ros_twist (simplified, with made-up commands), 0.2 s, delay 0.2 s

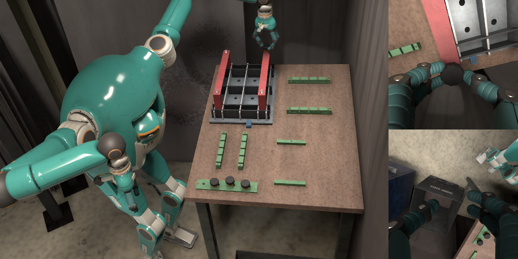R 310 -322 258, 0 0 -100, -68 73 0, 39, tips 0 -29 146, 12 27 147, -12 27 147. L 315 642 175, 0 1 -100, -100 -2 0, 23, tips 0 21 144, 12 -19 146, -12 -19 146. Base. Camera 975 -824 1267, -44 57 -69, 86 49 -14

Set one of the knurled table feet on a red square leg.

right_twist: {linear: {x: 0.000, y: 0.000, z: 0.000}, angular: {x: 0.00, y: 0.00, z: 0.00}}
right_gripper: {position: 0.039}
right_thumb: {thumb_x: 0.000, thumb_y: 0.000, thumb_z: 0.000}
right_index: {index_x: 0.000, index_y: 0.000, index_z: 0.000}
right_middle: {middle_x: 0.000, middle_y: 0.000, middle_z: 0.000}
left_twist: {linear: {x: 0.004, y: 0.003, z: 0.001}, angular: {x: -0.02, y: 0.00, z: -2.08}}
left_gripper: {position: 0.008}
left_thumb: {thumb_x: 0.000, thumb_y: 0.000, thumb_z: 0.000}
left_index: {index_x: 0.000, index_y: 0.000, index_z: 0.000}
left_middle: {middle_x: 0.000, middle_y: 0.000, middle_z: 0.000}
cmd_vel: {linear: {x: 0.000, y: 0.000}, angular: {z: 0.00}}
